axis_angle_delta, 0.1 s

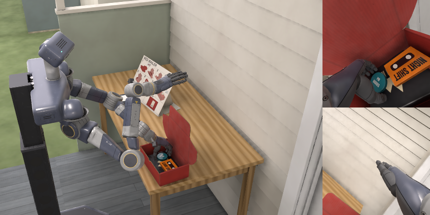R 557 -169 1262, 62 17 -76, 74 20 65, 30, tips 55 104 74, 27 144 97, 4 154 102, -18 145 98, -39 121 87. L 534 -107 824, 0 1 -100, -100 -9 0, 73, tips 16 -2 125, 21 -90 126, 4 -90 126, -13 -88 122, -28 -91 108. Base. Camera -15 -1538 2085, 30 80 -52, 94 -35 0

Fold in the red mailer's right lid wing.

right position: 0.0 0.0 0.0; rotation: -1.00 0.00 0.01 0.1; thumb: 0.0 0.0 0.0; index: 0.0 0.0 -0.1; middle: 0.0 0.0 0.0; ring: 0.0 0.0 0.0; little: -0.1 0.2 -0.4
left gripper: 7.3; thumb: -0.1 0.0 0.0; middle: 0.0 -0.1 0.0; ring: 0.0 -0.3 0.0; little: 0.0 -0.1 0.0
